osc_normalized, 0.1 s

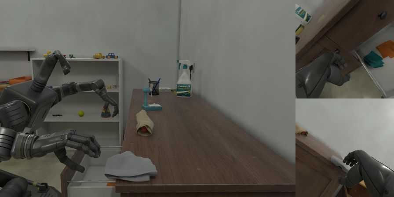R 568 -629 826, 74 4 -67, 67 4 74, 49, tips 15 15 125, 21 79 125, 4 80 126, -13 80 122, -28 82 110. L 504 356 692, -10 -1 -99, -99 0 10, 22, tips 15 -28 124, 21 -66 125, 4 -66 125, -12 -66 122, -28 -67 110. Base. Camera 706 -1235 1108, 3 98 -18, 100 -3 1

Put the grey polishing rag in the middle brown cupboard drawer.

[0.006, -0.003, -0.004, 0.000, 0.000, 0.000, -0.08, -0.001, -0.011, 0.000, 0.000, 0.012, 0.000, 0.000, 0.006, 0.000, 0.000, 0.000, 0.000, -0.001, 0.010, 0.001, 0.000, 0.000, 0.000, 0.000, 0.000, 0.000, 0.54, 0.000, 0.000, 0.000, 0.000, 0.000, 0.000, 0.000, 0.000, 0.000, 0.000, 0.000, 0.000, 0.000, 0.000, 0.000, 0.000, 0.000, 0.000]
